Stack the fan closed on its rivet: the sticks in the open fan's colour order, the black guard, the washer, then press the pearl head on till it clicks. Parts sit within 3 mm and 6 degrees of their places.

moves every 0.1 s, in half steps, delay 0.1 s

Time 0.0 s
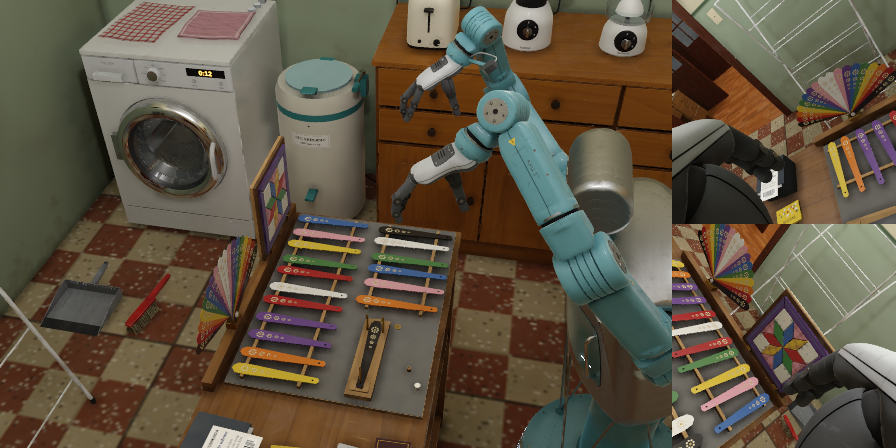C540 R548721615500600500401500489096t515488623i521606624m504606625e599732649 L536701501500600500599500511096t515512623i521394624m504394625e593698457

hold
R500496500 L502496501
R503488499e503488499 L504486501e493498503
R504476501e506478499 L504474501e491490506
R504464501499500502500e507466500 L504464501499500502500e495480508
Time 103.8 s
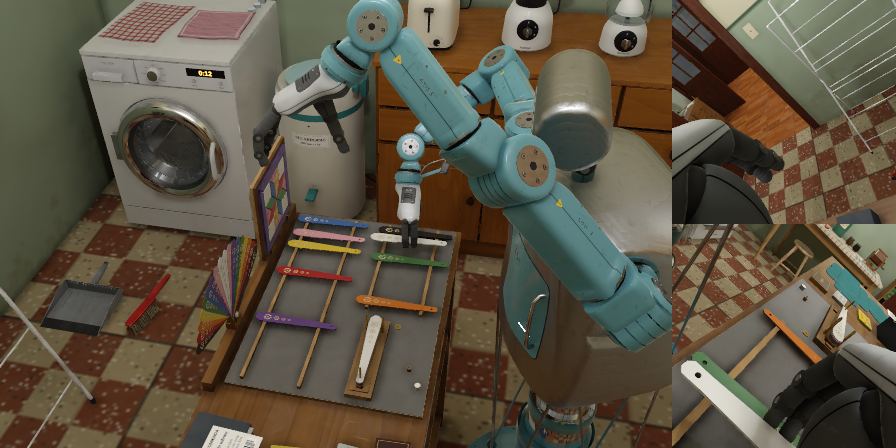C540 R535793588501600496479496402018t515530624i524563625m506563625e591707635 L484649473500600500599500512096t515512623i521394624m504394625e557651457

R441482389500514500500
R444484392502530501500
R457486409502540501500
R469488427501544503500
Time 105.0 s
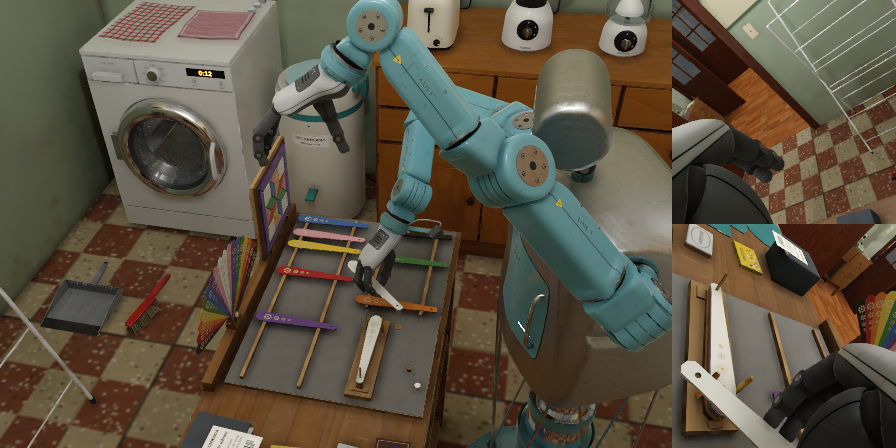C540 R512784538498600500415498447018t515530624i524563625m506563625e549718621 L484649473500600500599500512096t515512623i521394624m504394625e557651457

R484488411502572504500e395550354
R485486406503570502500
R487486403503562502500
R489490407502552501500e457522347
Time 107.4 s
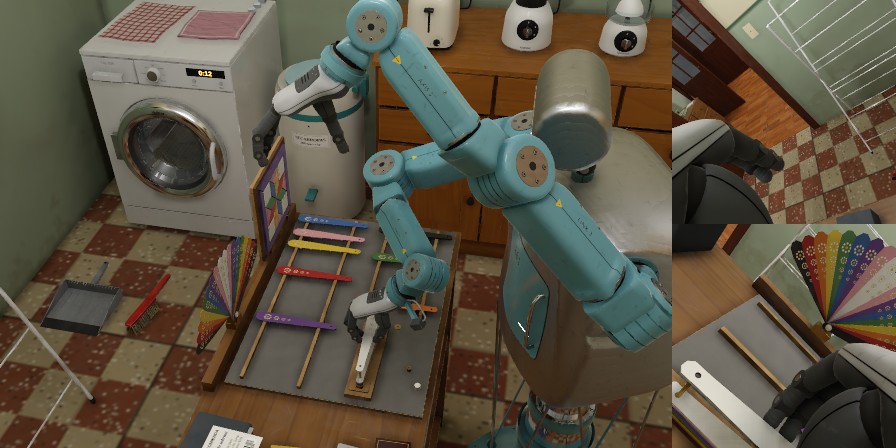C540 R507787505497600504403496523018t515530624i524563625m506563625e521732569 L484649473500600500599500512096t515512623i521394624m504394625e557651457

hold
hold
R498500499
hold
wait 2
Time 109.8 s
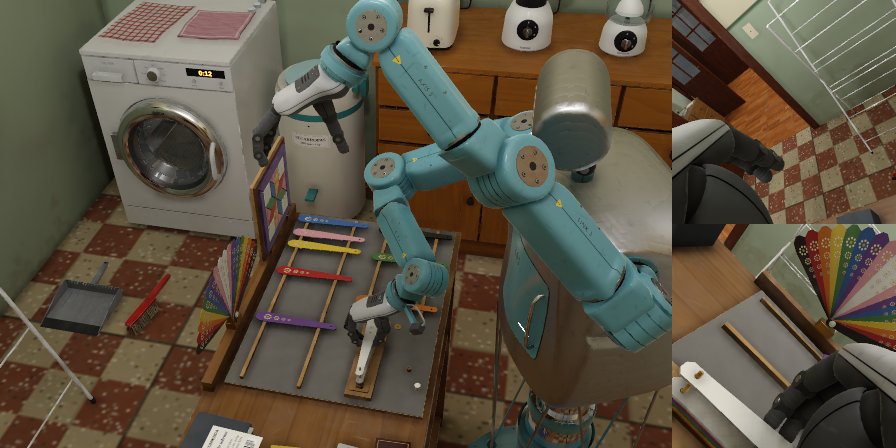C540 R507790505497600504403496523018t515529624i524562625m506563625e522734569 L484649473500600500599500512096t515512623i521394624m504394625e557651457

R499520502
R502518501
R502516501
R500512500t500504499
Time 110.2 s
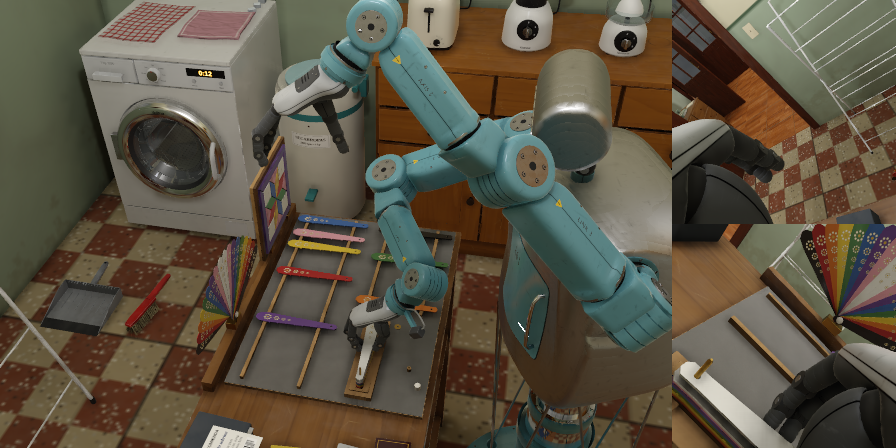C540 R507794505497600503403496522018t515529624i524562625m506563625e523736570 L484649473500600500599500512096t515512623i521394624m504394625e557651457

Rt500501500i500499500m500499500
R500502500t500499500i500501500m500501500
Rt500499500i500502500m500502500
Rt500498500i500502500m500502500
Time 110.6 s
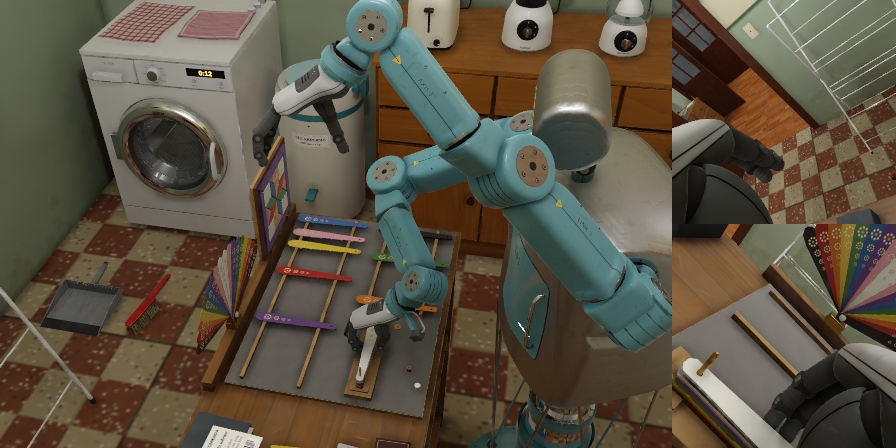C540 R507796505496600503403496522020t515529624i524563625m507563625e523737570 L484649473500600500599500512096t515512623i521394624m504394625e557651457

Rt500497500i500503500m500503500
Ri500504500m500503500
hold
R500498500
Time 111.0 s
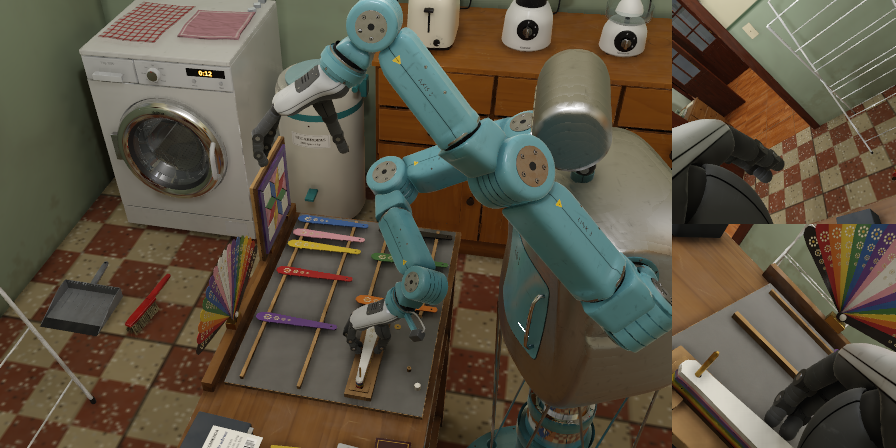C540 R507796505497600503403496522026t515526624i524566625m507567625e523737570 L484649473500600500599500512096t515512623i521394624m504394625e557651457

R500482500m500501500e493486500
R499460502e491476503
R498436511e488466514
R496426528e491462532
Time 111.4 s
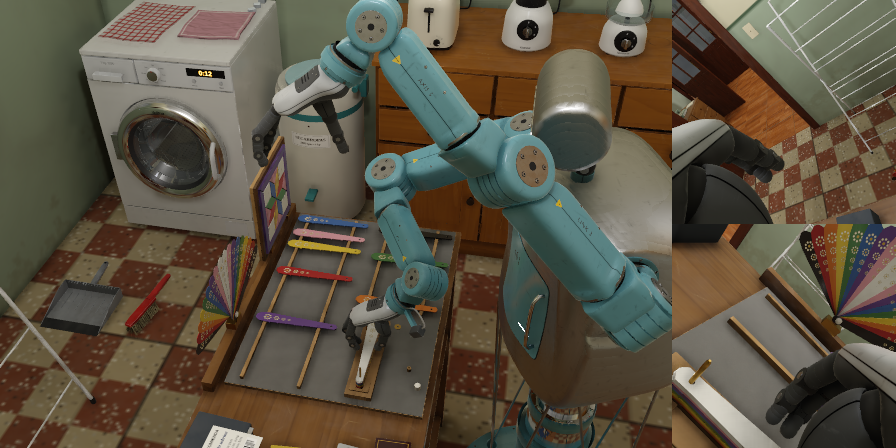C540 R506792505496600503403496522028t515525624i524568625m507568625e522734570 L484649473500600500599500512096t515512623i521394624m504394625e557651457

R488450566e502466570
R479484601e521472607
R476506621e539476623
R475512622500496500500e552474628
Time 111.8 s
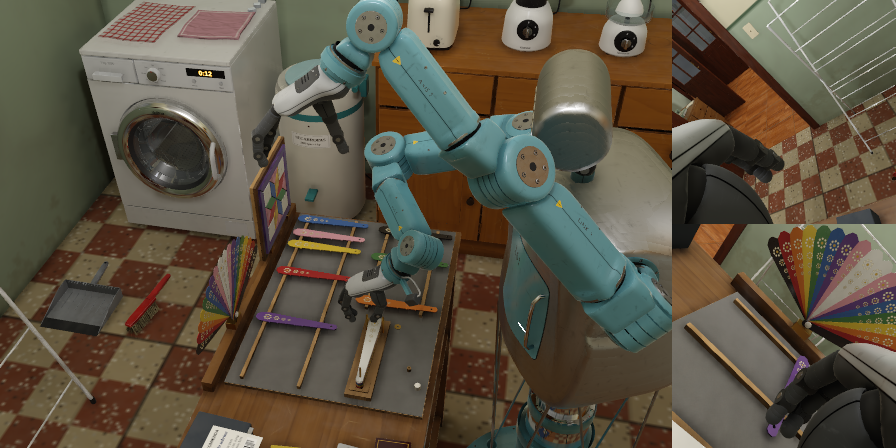C540 R504782518496600503403496522028t515525624i524568625m507568625e523727584 L484649473500600500599500512096t515512623i521394624m504394625e557651457

R476516621498476499500e575466638
R477518619498454499500e600456642
R479516613498440499500
R480512604498434499500
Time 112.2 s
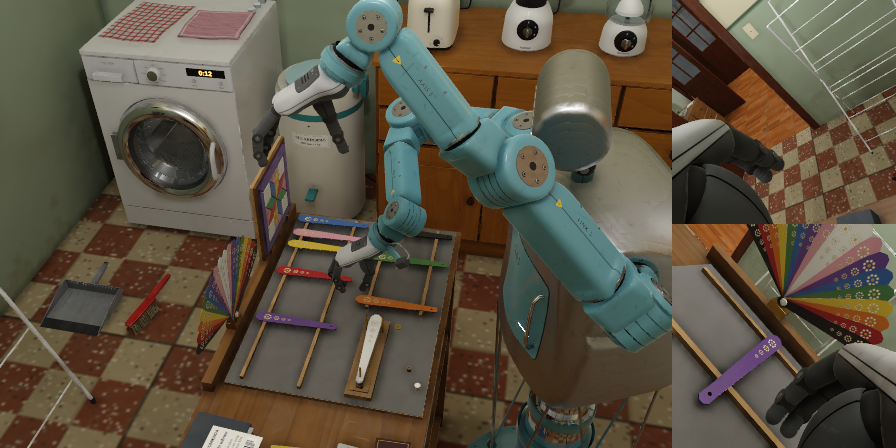C540 R499785543497600502400497506028t515525624i524568625m507568625e539720612 L484649473500600500599500512096t515512623i521394624m504394625e557651457

R482512596499432497500
R483510587498434499500
R484508571497444501500
R487504556497454501500
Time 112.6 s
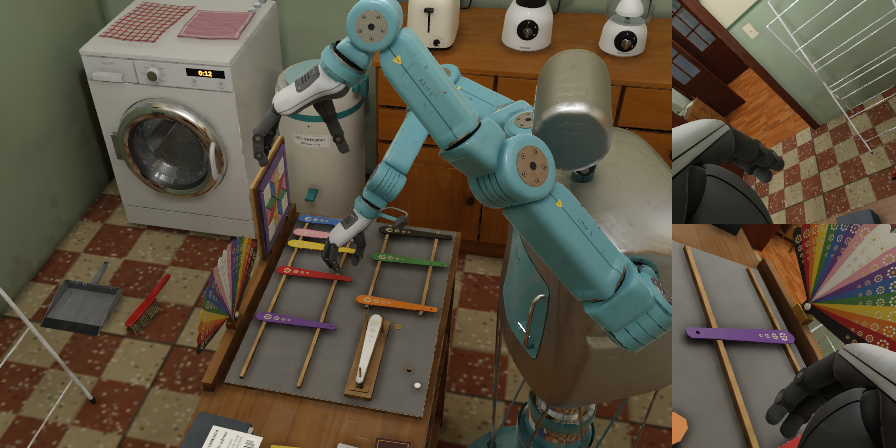C540 R496788564498600500409499459028t515525624i524568625m507568625e560712628 L484649473500600500599500512096t515512623i521394624m504394625e557651457

R488504547500460500500e511484505
R488506547500462500500e503488502
R488506547500462500500e500494500
R490508548500462500500
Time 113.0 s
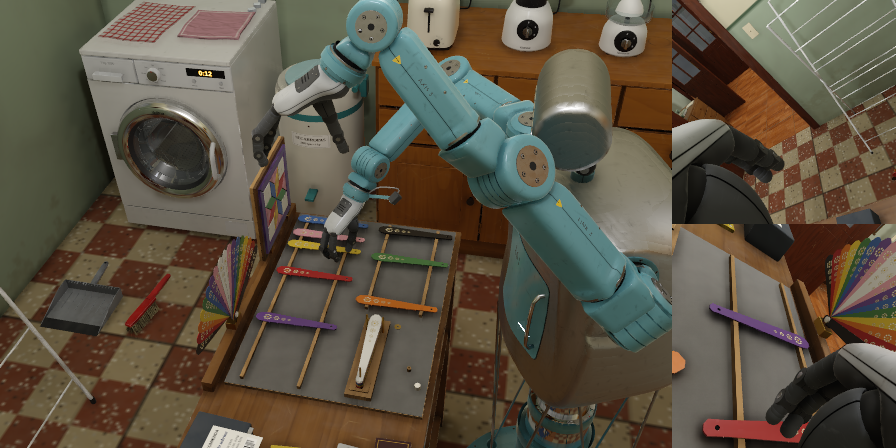C540 R493789575498600498425498434028t515525624i524568625m507568625e564709630 L484649473500600500599500512096t515512623i521394624m504394625e557651457

R491506547498462499500
R488508562498454499500
R484510583498444499500
R481516591498444499500
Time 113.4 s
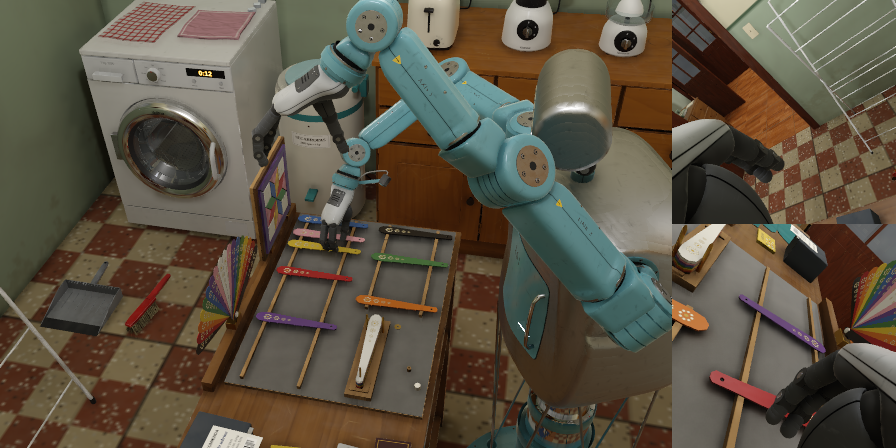C540 R491790587500600498447498415028t515525624i524568625m507568625e562711629 L484649473500600500599500512096t515512623i521394624m504394625e557651457

R479522587497452501500
R483526566499468502500
R492528538
R498522518503496499500
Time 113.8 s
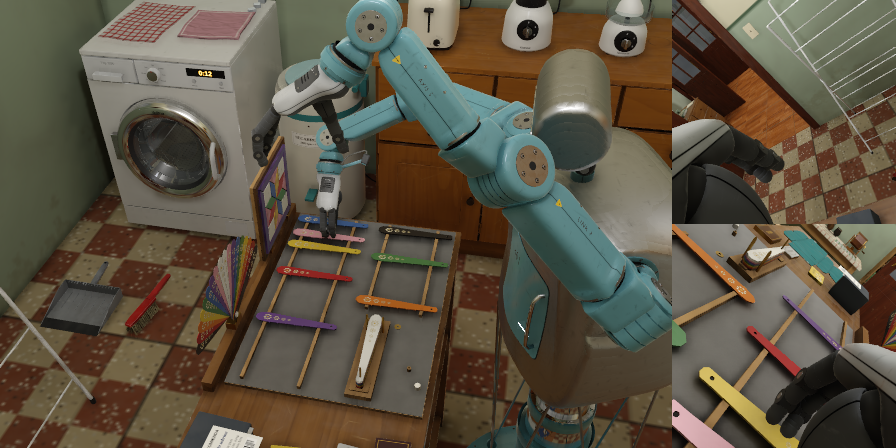C540 R487795604501600495478495403028t515525624i524568625m507568625e551717623 L484649473500600500599500512096t515512623i521394624m504394625e557651457

R499514509
hold
hold
hold
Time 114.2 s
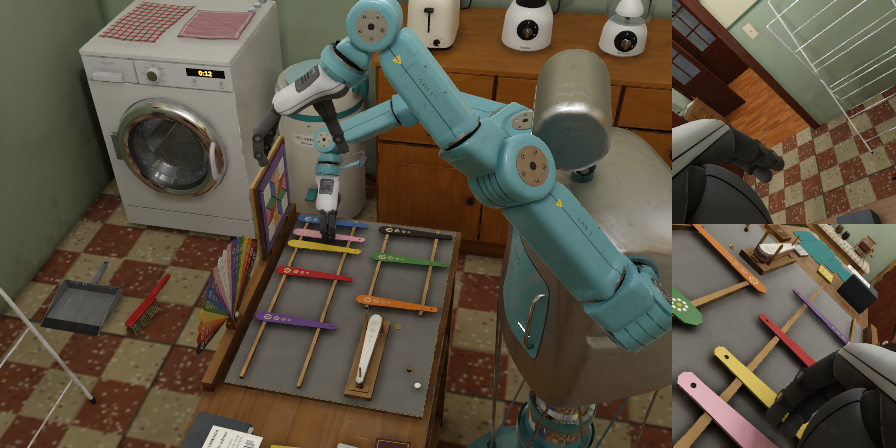C540 R487798606501600496479496402028t515525624i524568625m507568625e549719621 L484649473500600500599500512096t515512623i521394624m504394625e557651457

R498506499
R498514499
R498518499
R498516499
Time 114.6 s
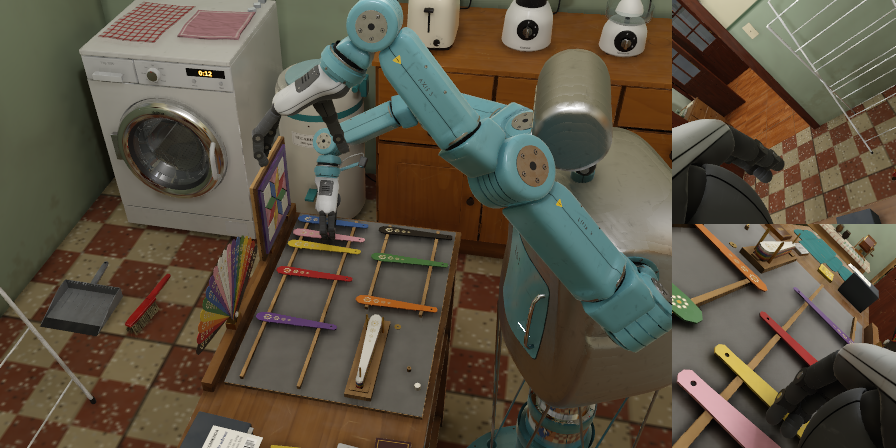C540 R487799606501600496479496402028t515525624i524568625m507568625e549720621 L484649473500600500599500512096t515512623i521394624m504394625e557651457

R498512499
R500510500t500503500i500497500m500498500
Rt500505500i500495500m500496500
Rt500505500i500495500m500496500
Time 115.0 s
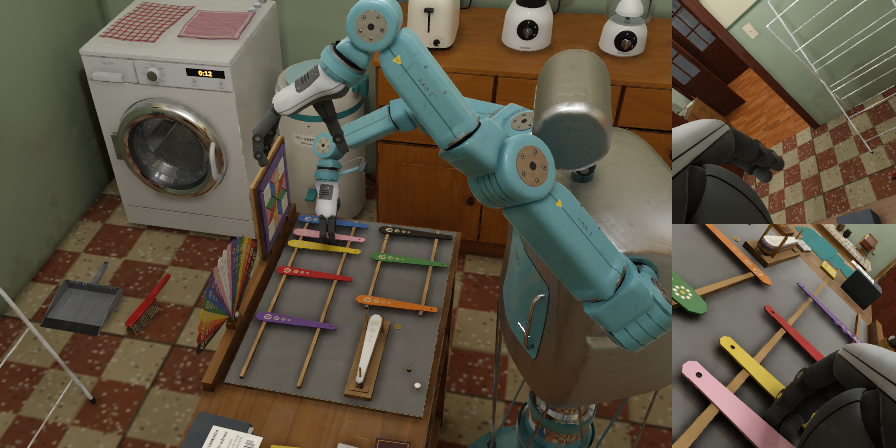C540 R487802606501600496479497402027t515526624i524567625m507568625e548721619 L484649473500600500599500512096t515512623i521394624m504394625e557651457

Rt500505500i500495500m500495500
Rt500502500i500499500m500499500
Rt501505498i500499499m500499499
R500498500
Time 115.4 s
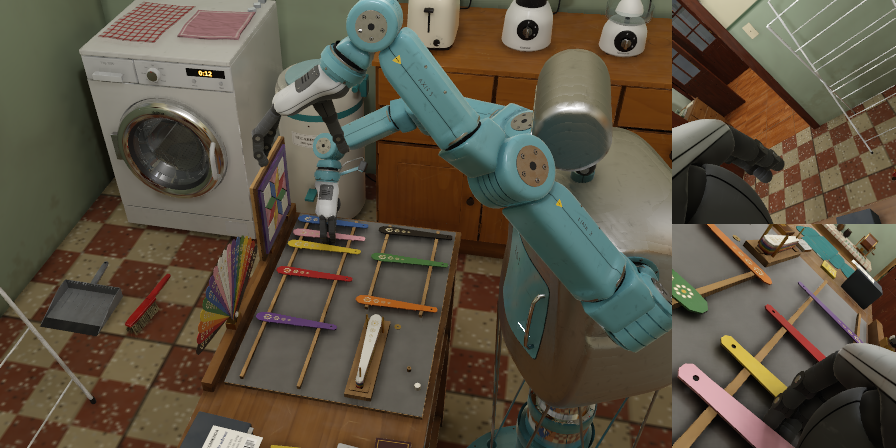C540 R487802606501600496479497402020t515529625i524563626m507563625e548721619 L484649473500600500599500512096t515512623i521394624m504394625e557651457

R500482500t500506499i500497500m500497500
R500460500500502500500i499496500m500497500
R502436494500510500500t500504499
R504418483500520500500
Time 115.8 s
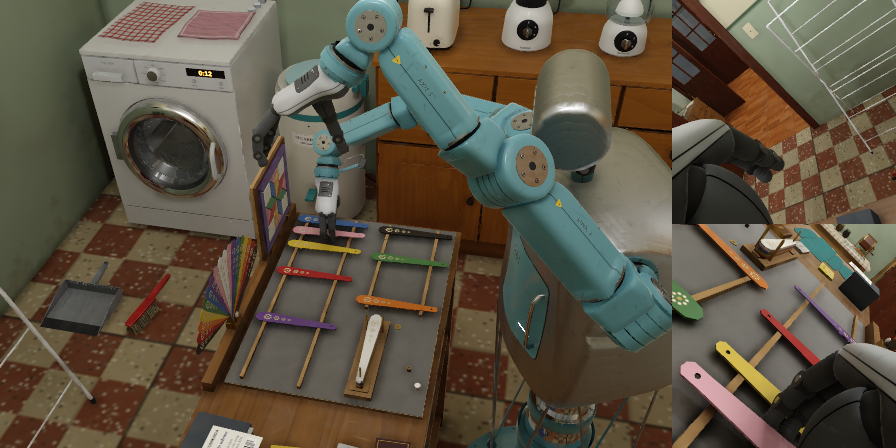C540 R487798606501600496479497402018t515530624i524563626m507564626e549719621 L484649473500600500599500512096t515512623i521394624m504394625e557651457

R509422453500530500500
R517440420502540501500
R523468400502546501500
R524488394500546500500
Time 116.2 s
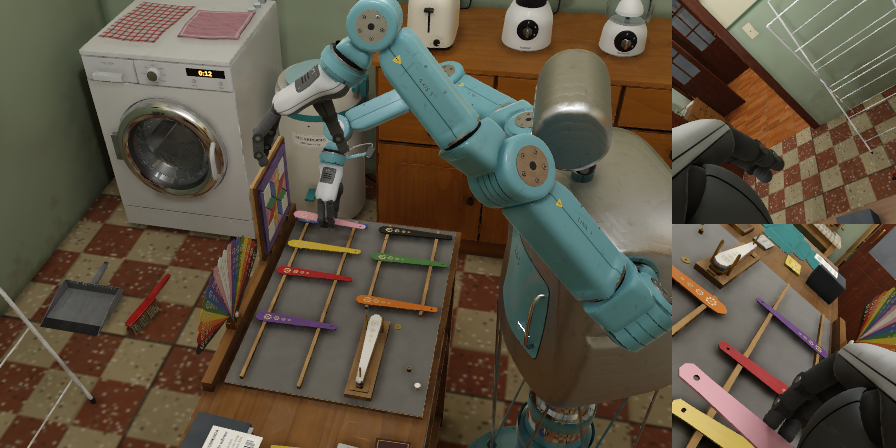C540 R488783597500600498459498409018t515530624i523562626m507563625e561711629 L484649473500600500599500512096t515512623i521394624m504394625e557651457

R522498402500544500500
R518500414499540502500
R517500423499538502500
R517500423500538500500
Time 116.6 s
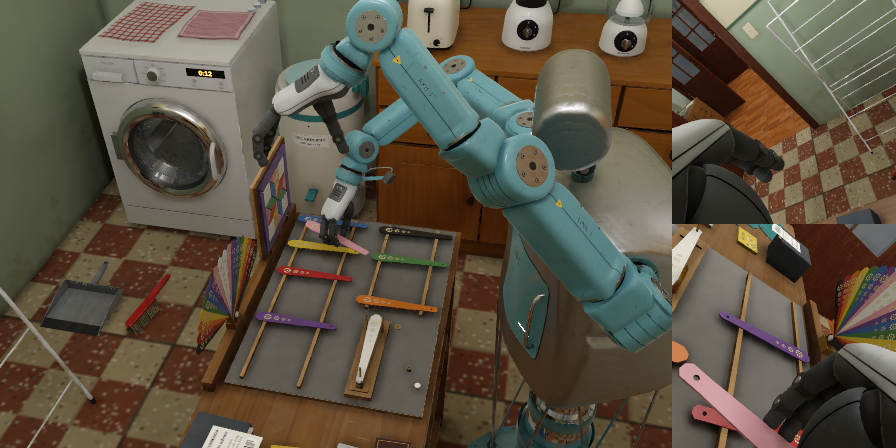C540 R492782577498600499433498426018t515530624i523562626m507563625e566709631 L484649473500600500599500512096t515512623i521394624m504394625e557651457

R516500422500540500500
R516500422499542502500
R516502417501546503500e440514468
R517500401501552503500
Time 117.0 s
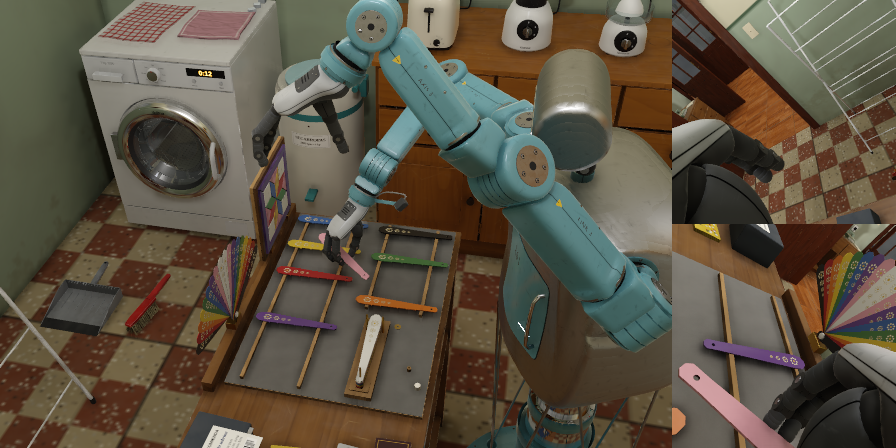C540 R496782560498600500415498447018t515530624i523562626m507563625e560711628 L484649473500600500599500512096t515512623i521394624m504394625e557651457

R518498385501558503500
R523500378501560503500
R523498378501558503500e383552358
R524498379502552501500e401548341
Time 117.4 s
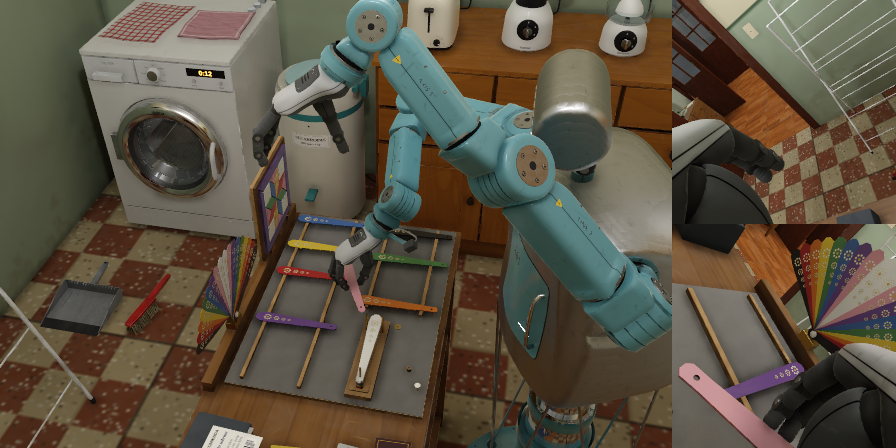C540 R500782538497600502401497484018t515530624i523562626m507563625e539719612 L484649473500600500599500512096t515512623i521394624m504394625e557651457

R525500385502544501500e426544339
R522500397502536501500e454538355
R517502416502524501500e476528384
R512506441502512501500
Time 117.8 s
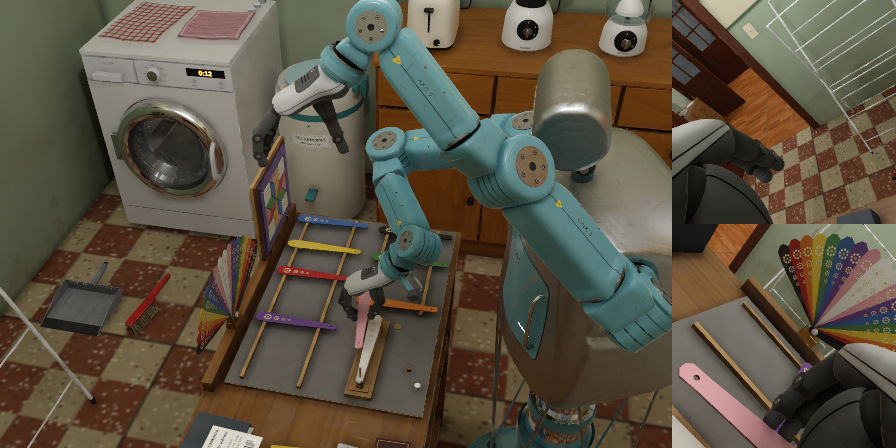C540 R505782514497600503401496517018t515530624i523562626m507563625e522728581 L484649473500600500599500512096t515512623i521394624m504394625e557651457

R507508464500506500500
R504508483
hold
hold
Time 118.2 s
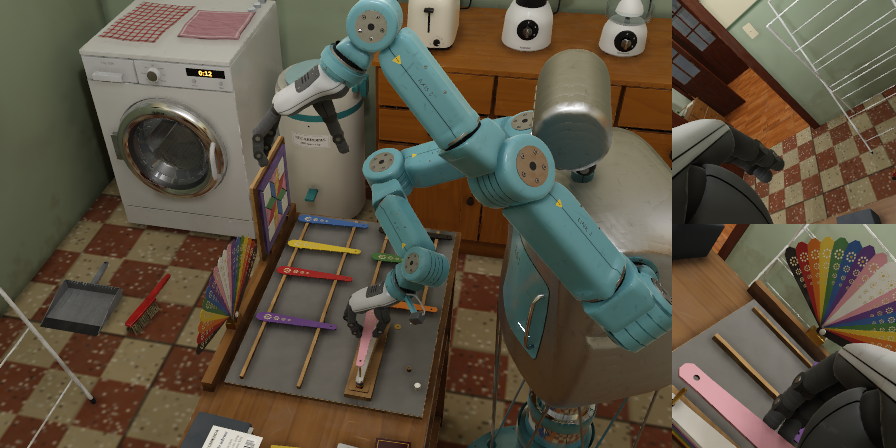C540 R507783505497600504403496523018t515530624i523562626m507563625e521731569 L484649473500600500599500512096t515512623i521394624m504394625e557651457

hold
R500508500
R500516500500502500500
R500520500500504500500
R500516500
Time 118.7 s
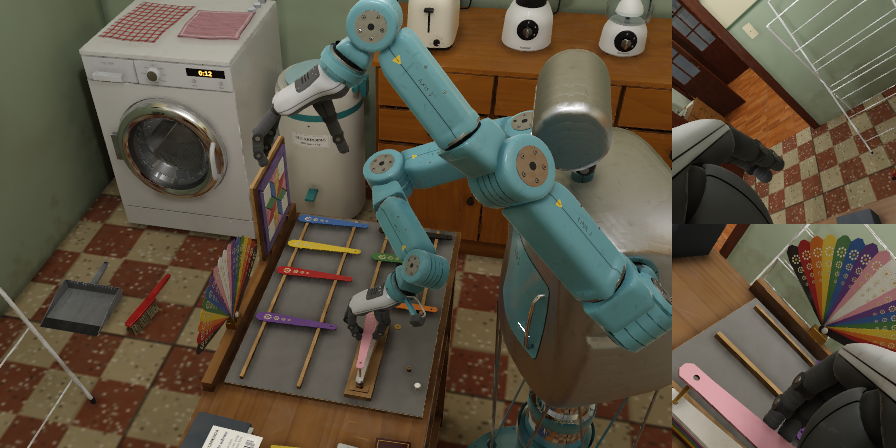C540 R507785505497600504403496524018t515530624i523562626m507563625e521732569 L484649473500600500599500512096t515512623i521394624m504394625e557651457

R500510500
Rm499497498
hold
hold
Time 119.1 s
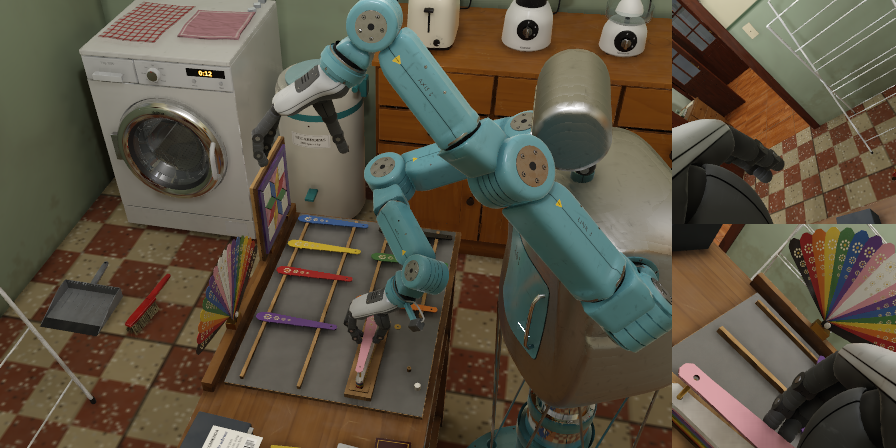C540 R507787505497600504403496525018t515530624i523562626m507563625e522734569 L484649473500600500599500512096t515512623i521394624m504394625e557651457

R500498500
hold
R499498502
hold
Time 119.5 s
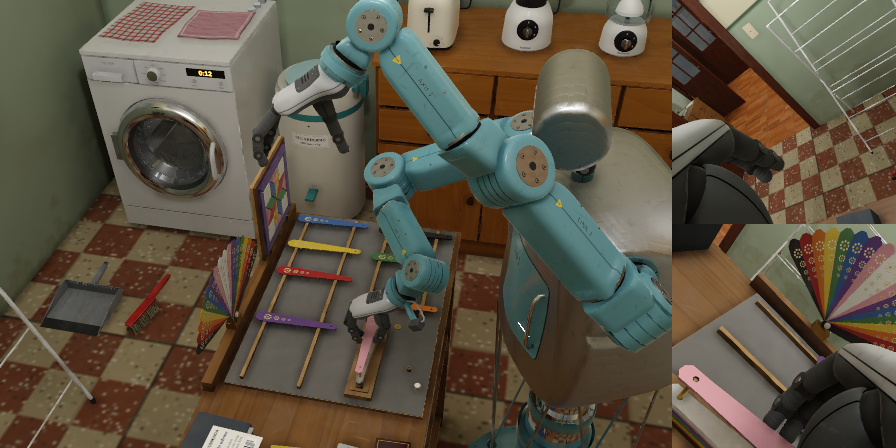C540 R507787505497600504403496525018t515529624i523562626m506563624e522734569 L484649473500600500599500512096t515512623i521394624m504394625e557651457

hold
hold
R502502501494498501500
R501504503489496502500
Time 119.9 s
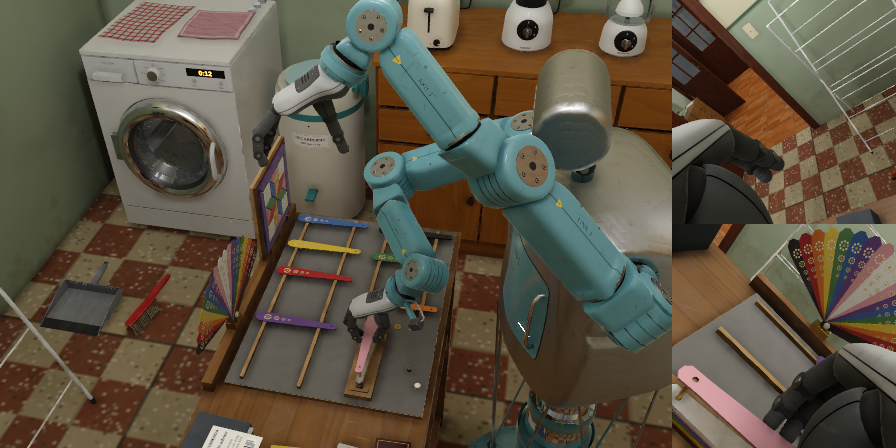C540 R507787505497600504403496525018t515529624i523562626m506563624e522734569 L484649473500600500599500512096t515512623i521394624m504394625e557651457

R501502503491496503500
hold
hold
hold
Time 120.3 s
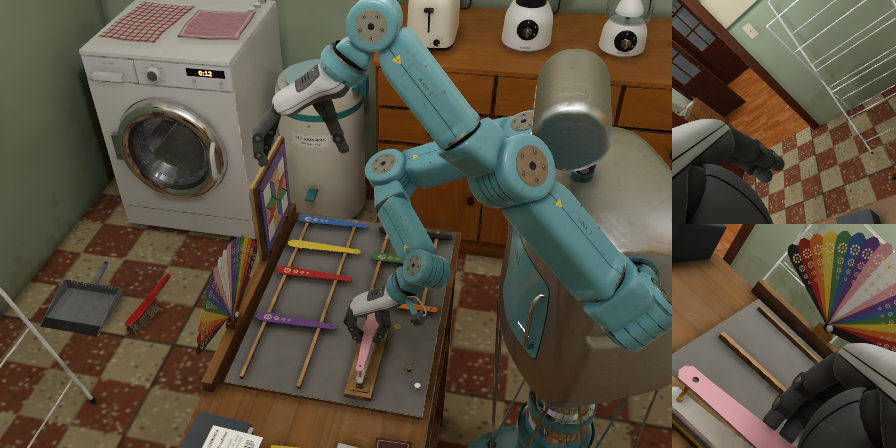C540 R507787505495600498403495523018t515529624i523562626m506563624e523734572 L484649473500600500599500512096t515512623i521394624m504394625e557651457

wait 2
R501500498
hold
Rm500499500
hold
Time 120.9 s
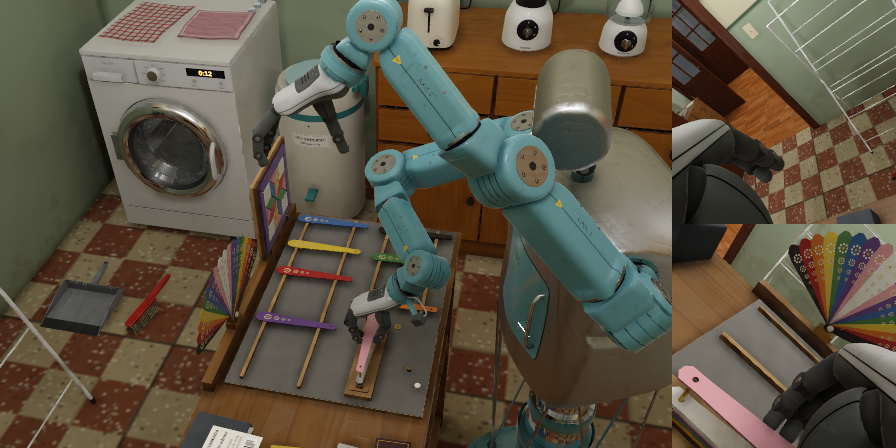C540 R507787505495600499403496523018t515529624i523562626m506563624e523734572 L484649473500600500599500512096t515512623i521394624m504394625e557651457

hold
R500502500500502500500
R500504500
R500506500
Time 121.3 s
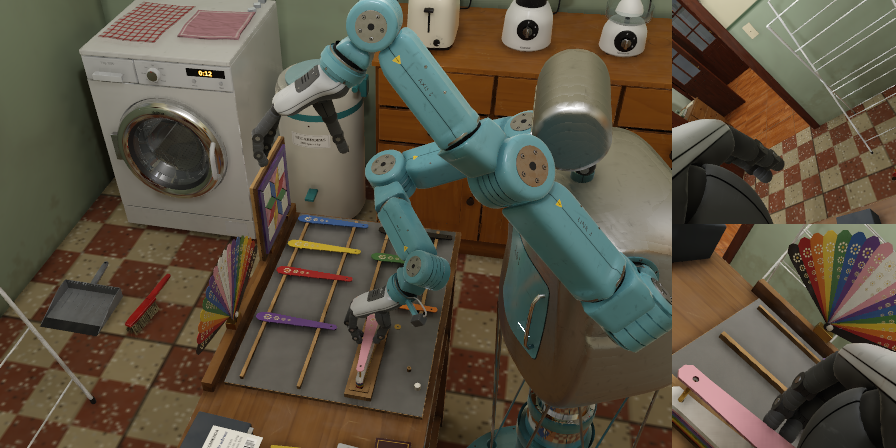C540 R507787505495600499403496523018t515529624i523562626m506563625e523734572 L484649473500600500599500512096t515512623i521394624m504394625e557651457

R500508500
hold
hold
hold
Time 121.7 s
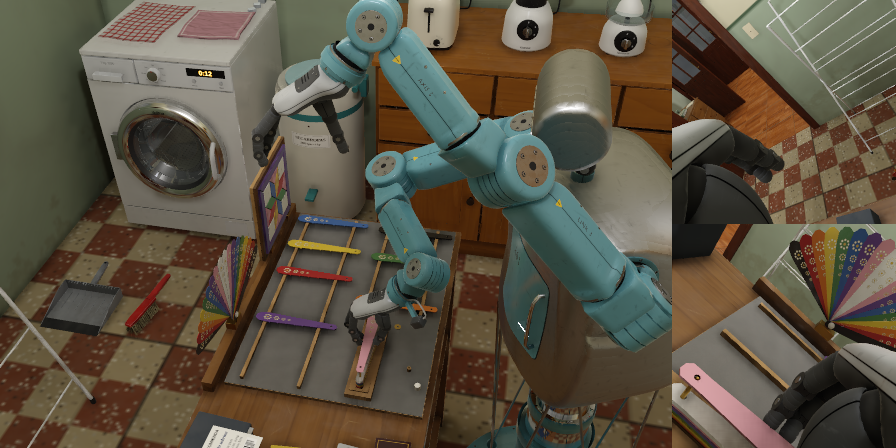C540 R507789505495600499403496524018t515529624i523562626m506563625e523735572 L484649473500600500599500512096t515512623i521394624m504394625e557651457

R499500502
hold
R497500501
hold
hold
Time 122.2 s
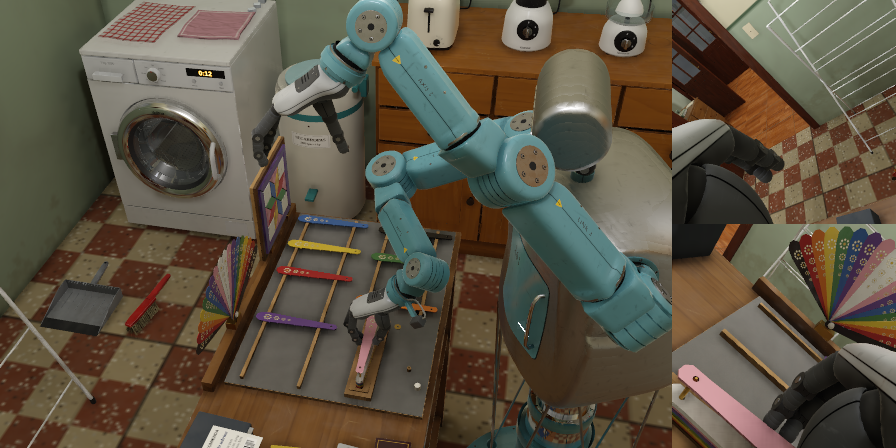C540 R506789505495600499403496524018t515529624i523562626m506563625e523735572 L484649473500600500599500512096t515512623i521394624m504394625e557651457

hold
hold
R503500499
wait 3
R500492500
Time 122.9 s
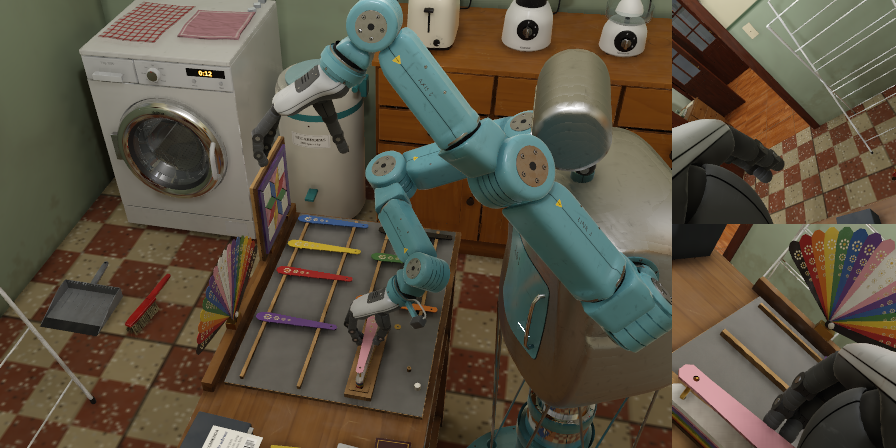C540 R507789505495600499403496524018t515529624i523562626m506563625e523735572 L484649473500600500599500512096t515512623i521394624m504394625e557651457

R500488500e496488499
R500490500
hold
hold
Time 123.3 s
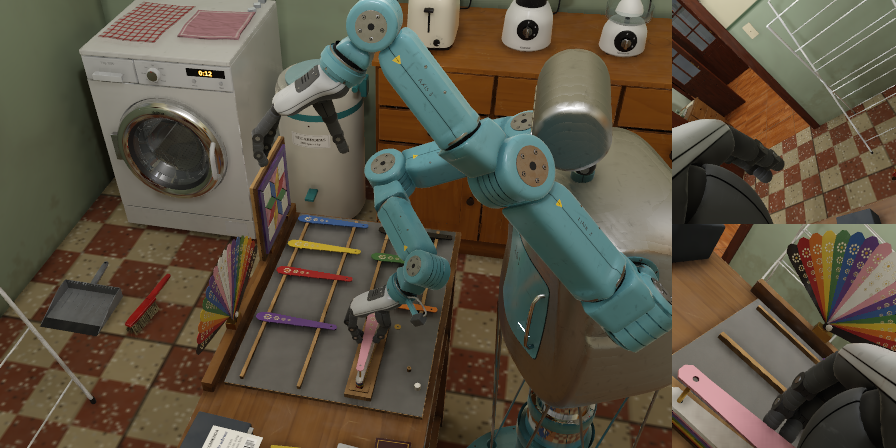C540 R507787505495600499403496523018t515529624i523562626m506563625e522733572 L484649473500600500599500512096t515512623i521394624m504394625e557651457

hold
R497502501
R496504499
R497504501
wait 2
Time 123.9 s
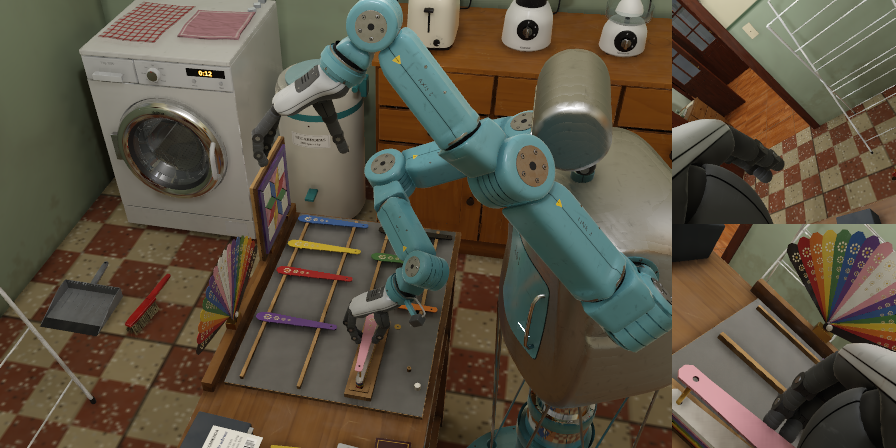C540 R506787505495600499403496524018t515529624i523562626m506563625e522734572 L484649473500600500599500512096t515512623i521394624m504394625e557651457

R502502501
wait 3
R501500498
hold
hold
